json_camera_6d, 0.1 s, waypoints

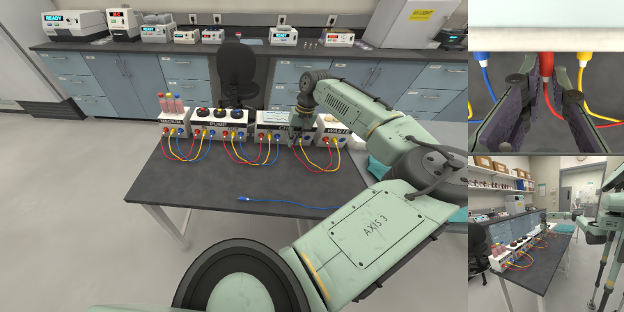R 251 -62 667, 0 68 73, 100 7 -7, 12. Base. Head 5 47. Camera 509, 0 -68 -73
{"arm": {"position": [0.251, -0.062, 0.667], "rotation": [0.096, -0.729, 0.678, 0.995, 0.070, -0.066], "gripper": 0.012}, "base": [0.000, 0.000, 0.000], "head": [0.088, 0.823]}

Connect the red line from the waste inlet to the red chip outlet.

{"arm": {"position": [0.251, -0.064, 0.669], "rotation": [0.095, -0.727, 0.680, 0.995, 0.068, -0.067], "gripper": 0.000}, "base": [0.000, 0.000, 0.000], "head": [0.087, 0.823]}
